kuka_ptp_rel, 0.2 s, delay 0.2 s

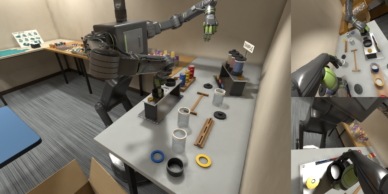R joints 92 37 -107 117 119 -56 -69, 291 -53 149, 1 0 -100, -69 72 -1, 62, tips 15 4 124, 24 81 125, 6 80 125, -10 43 56, -22 42 51. L joints 104 82 -79 98 121 -86 -40, 400 371 367, 1 -1 -100, -47 88 -1, 46, tips 15 -16 124, 24 -77 126, 6 -77 125, -10 -41 66, -22 -39 60. Torso joints 463. Base. Camera 683 -685 573, -52 67 -53, 81 58 -6

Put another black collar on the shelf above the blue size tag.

R: PTP_REL {A1 0.03, A2 0.14, A3 -0.02, A4 0.20, A5 -0.06, A6 0.03, A7 0.07}
R: GRIP(84.4)
R: SET_thumb({thumb_x 0.2, thumb_y -10.0, thumb_z -0.1})
R: SET_index({index_x 0.1, index_y 15.5, index_z 0.0})
R: SET_middle({middle_x 0.0, middle_y 15.4, middle_z 0.2})
R: SET_ring({ring_x 0.1, ring_y -1.8, ring_z 4.0})
L: PTP_REL {A1 0.01, A2 0.01, A3 0.01, A4 0.05, A5 0.00, A6 0.00, A7 0.03}
L: GRIP(46.8)
